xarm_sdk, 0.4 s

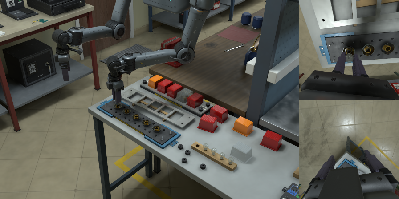R 540 -246 208, 0 0 -100, -63 -78 0, 94. L 400 -17 82, 0 1 -100, 26 97 1, 25. Base. Camera 1418 1212 1154, -59 -58 -56, -69 72 -1
right.set_servo_cartesian([540.0, -245.7, 207.5, 179.9, -0.1, -38.7])
right.set_gripper_position(850)
left.set_servo_cartesian([400.3, -17.5, 82.2, 179.5, -0.3, 165.0])
left.set_gripper_position(226)
base.move(0.0, 0.0, 0.0)

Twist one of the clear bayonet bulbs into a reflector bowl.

right.set_servo_cartesian([540.1, -245.7, 207.6, 179.9, -0.1, -38.8])
left.set_servo_cartesian([400.8, -18.4, 79.3, 179.9, 0.0, 165.1])
left.set_gripper_position(211)
